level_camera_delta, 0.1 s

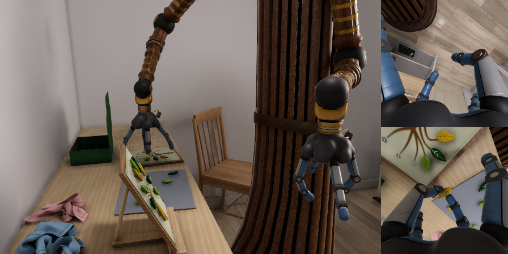R -216 447 1446, 0 100 -1, 27 -1 -96, 15, tips 0 -16 179, 115 0 177, 0 18 178, -116 0 177. L 356 401 825, 0 100 0, 99 0 -10, 56, tips 0 38 179, 146 0 157, 0 -38 179, -146 0 158. Base. Camera 545, -1 23 97, 100 3 0

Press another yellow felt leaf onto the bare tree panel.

R474505547500480500485t500507496i500500500m500489494r500500500 L500500500500500500499t500500500i500500500m500500500r500500500 B500500500
